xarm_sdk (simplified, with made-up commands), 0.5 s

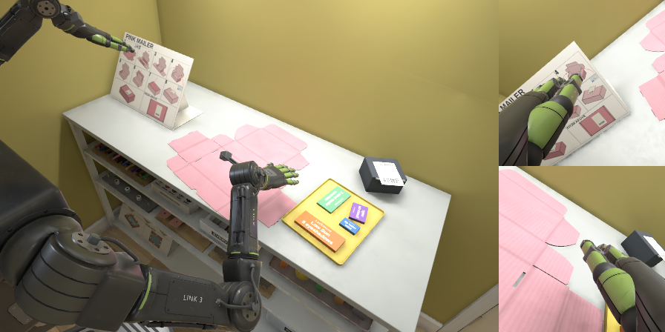R 590 -218 883, 18 4 -98, 97 -18 17, 30, tips 55 104 75, 27 143 97, 4 154 102, -18 145 97, -39 120 89. L 492 361 1147, 1 -1 -100, -100 2 -1, 30, tips 55 -104 74, 27 -143 96, 5 -153 102, -18 -145 97, -40 -121 88. Base. Camera 6 -512 1565, 63 40 -67, 58 -81 7
right.set_servo_cartesian([590.2, -218.1, 882.9, 170.1, -4.1, 79.9])
right.set_gripper_position(262)
right.move_thumb(55.3, 103.7, 74.8)
right.move_index(26.6, 143.0, 97.1)
right.move_middle(4.5, 153.6, 101.9)
right.move_ring(-17.8, 144.9, 97.3)
right.move_little(-39.1, 120.1, 88.8)
left.set_servo_cartesian([492.2, 361.2, 1146.5, -179.7, -0.3, -91.1])
left.set_gripper_position(262)
left.move_thumb(55.2, -103.6, 74.0)
left.move_index(26.8, -143.4, 96.4)
left.move_middle(4.8, -153.0, 101.6)
left.move_ring(-17.8, -144.6, 97.3)
left.move_little(-39.7, -120.8, 88.0)
base.move(0.0, 0.0, 0.0)

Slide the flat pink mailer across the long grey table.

right.set_servo_cartesian([590.6, -218.1, 882.5, 170.1, -4.1, 79.9])
right.set_gripper_position(263)
right.move_index(26.7, 143.1, 97.1)
right.move_middle(4.4, 152.8, 102.4)
right.move_ring(-17.9, 144.9, 97.2)
right.move_little(-39.6, 122.1, 86.2)
left.set_servo_cartesian([531.8, 304.6, 1050.9, -176.4, -2.0, -96.8])
left.set_gripper_position(258)
left.move_thumb(55.5, -103.7, 74.6)
left.move_index(26.6, -143.6, 97.1)
left.move_middle(4.4, -152.9, 102.4)
left.move_ring(-17.8, -144.6, 97.2)
left.move_little(-40.3, -123.0, 84.9)
